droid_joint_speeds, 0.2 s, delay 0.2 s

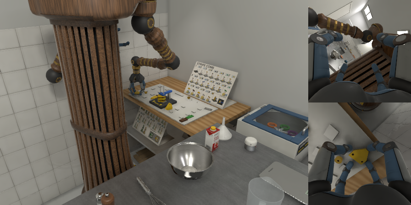R joints 10 47 -93 86 47 -84 10, 517 141 890, 0 0 -100, 35 94 0, 67, tips 0 -43 179, 45 0 179, 0 44 179, -44 0 179. L joints -49 -36 51 141 136 -82 130, 258 94 1388, -25 -92 30, 38 19 90, 138, tips 0 79 179, 78 0 179, 0 -79 179, -78 0 179. Torso joints 572. Base. Camera -1034 -995 1714, 76 48 -44, 52 -85 -2

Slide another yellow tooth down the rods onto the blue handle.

[0.00, 0.00, 0.00, 0.00, 0.00, 0.00, 0.00, 0.73, 0.000, 0.015, 0.000, -0.011, 0.000, 0.000, 0.000, -0.014, 0.000, 0.014, 0.000, 0.000, 0.00, 0.00, 0.00, 0.00, 0.00, 0.00, 0.00, 0.29, 0.000, 0.000, 0.000, 0.000, 0.000, 0.000, 0.000, 0.000, 0.000, 0.000, 0.000, 0.000, 0.000, 0.000, 0.000, 0.00]
